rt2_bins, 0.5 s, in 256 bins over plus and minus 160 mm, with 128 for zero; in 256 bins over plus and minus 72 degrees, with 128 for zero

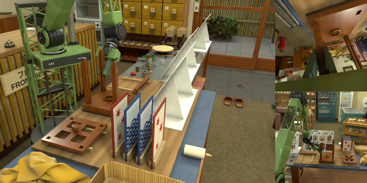R 691 9 138, 35 -59 -73, 86 51 0, 19. Base. Camera 1645 -513 566, -71 56 -43, 61 79 1

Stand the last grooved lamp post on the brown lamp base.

0 128 128 127 128 128 128 172 128 128 128
